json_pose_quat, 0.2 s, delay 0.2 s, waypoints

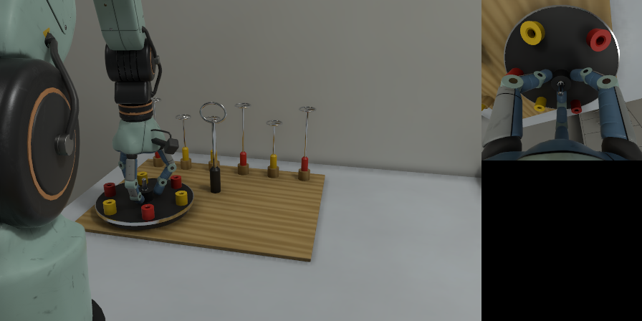R 436 112 46, 2 1 -100, -57 82 0, 34, tips 0 -26 145, 22 12 146, -21 12 146. Base. Camera -269 -257 423, 90 22 -38, 24 -97 -1
{"arm": {"position": [0.436, 0.112, 0.046], "rotation": [0.012, -0.296, 0.955, 0.003], "gripper": 0.034, "thumb": [0.000, -0.026, 0.145], "index": [0.022, 0.012, 0.146], "middle": [-0.021, 0.012, 0.146]}, "base": [0.000, 0.000, 0.000]}

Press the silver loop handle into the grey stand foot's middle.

{"arm": {"position": [0.441, 0.104, 0.103], "rotation": [0.011, -0.293, 0.956, 0.002], "gripper": 0.049, "thumb": [0.000, -0.033, 0.146], "index": [0.028, 0.016, 0.147], "middle": [-0.028, 0.017, 0.146]}, "base": [0.001, -0.001, -0.001]}
